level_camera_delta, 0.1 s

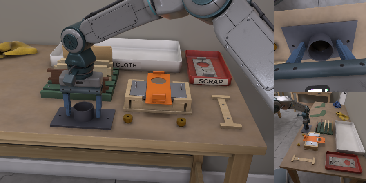R -145 470 753, -1 100 0, -100 -1 7, 76. Camera 496, 1 47 88, 100 -2 0

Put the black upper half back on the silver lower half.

R500500500500500500472
